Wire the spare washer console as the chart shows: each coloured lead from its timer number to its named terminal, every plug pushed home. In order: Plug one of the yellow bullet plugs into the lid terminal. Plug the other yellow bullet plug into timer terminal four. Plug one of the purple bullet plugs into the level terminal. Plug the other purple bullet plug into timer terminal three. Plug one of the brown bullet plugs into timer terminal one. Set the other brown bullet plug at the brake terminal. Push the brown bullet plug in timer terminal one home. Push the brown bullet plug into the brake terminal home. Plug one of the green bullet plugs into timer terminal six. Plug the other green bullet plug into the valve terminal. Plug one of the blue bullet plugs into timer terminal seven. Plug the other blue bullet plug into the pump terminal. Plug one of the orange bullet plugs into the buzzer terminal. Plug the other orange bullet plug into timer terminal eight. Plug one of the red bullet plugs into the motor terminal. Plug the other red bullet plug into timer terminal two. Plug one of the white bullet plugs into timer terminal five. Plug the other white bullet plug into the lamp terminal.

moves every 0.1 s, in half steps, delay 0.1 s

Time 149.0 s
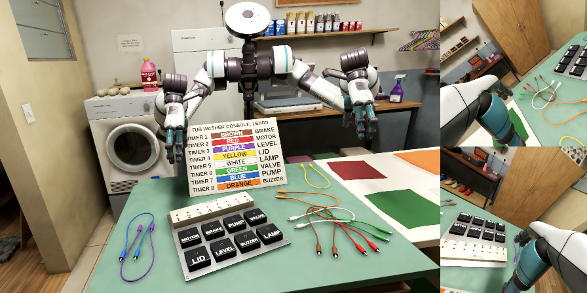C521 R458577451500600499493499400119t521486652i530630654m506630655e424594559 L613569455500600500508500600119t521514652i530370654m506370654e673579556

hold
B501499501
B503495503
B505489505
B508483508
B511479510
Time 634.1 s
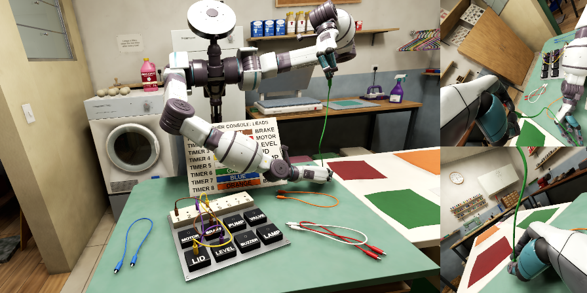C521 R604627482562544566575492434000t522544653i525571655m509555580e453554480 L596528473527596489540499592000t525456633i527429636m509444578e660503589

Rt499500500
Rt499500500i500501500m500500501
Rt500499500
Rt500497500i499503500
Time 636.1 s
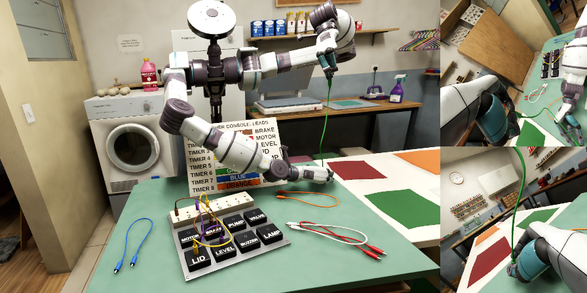C521 R603627482562544566575493434002t521542653i524574655m509554593e452554480 L596528473527596489540499592000t525456633i527429636m509444578e660503589

Ri500496500
Rt500501499i500497499
Rt501509497i502490496m500500497
Rt502517494i503484493m500499496
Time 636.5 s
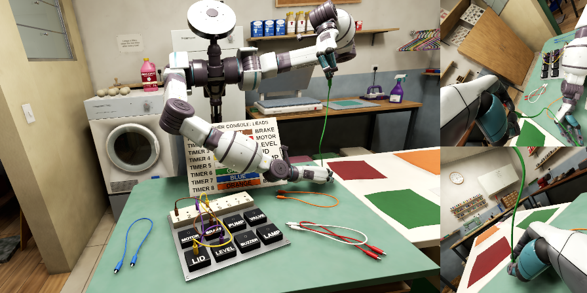C521 R603627482562544566575492434000t521542653i524572655m509554593e452554480 L596528473527596489540499592000t525456633i527429636m509444578e660503589

Rt502520493i503482493
Ri503484494m500500496
Rm500500496
Rm500500496
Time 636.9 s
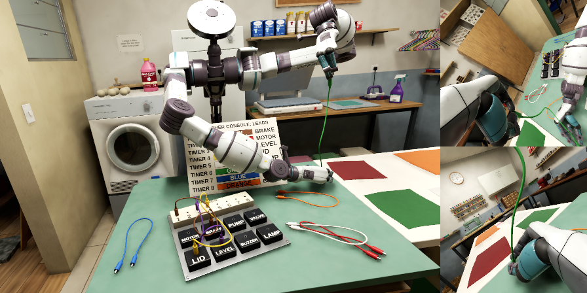C521 R603627482562544566575492434000t520545652i525571654m509554587e452554480 L596528473527596489540499592000t525456633i527429636m509444578e660503589

Rt504518494i502483494m500500496
hold
Rm500500496
hold
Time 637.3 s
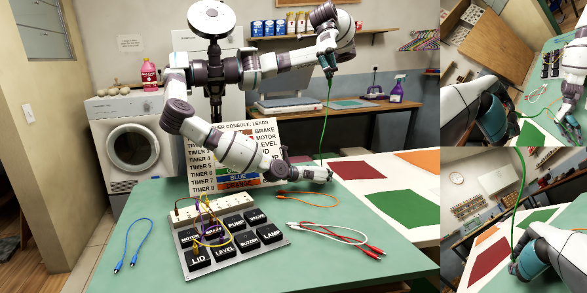C521 R603627482562544566575492434000t520545652i524571654m509554582e453554480 L596528473527596489540499592000t525456633i527429636m509444578e660503589

Rm500501497
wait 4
Rt503510497i502491497
Rt500501500i500499500
Rt500499500i500501500
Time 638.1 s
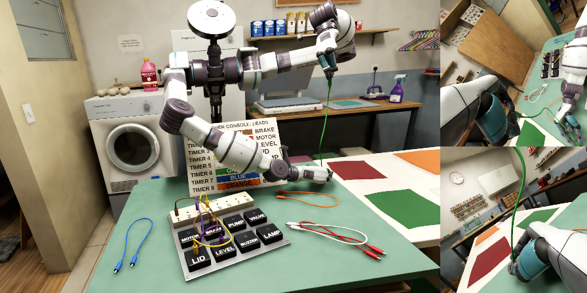C521 R603627482562544566575492434000t521544652i525571654m509555580e453554480 L596528473527596489540499592000t525456633i527429636m509444578e660503589

hold
Rt500499500i500500499
Ri500501500
Rt500497500i499503500
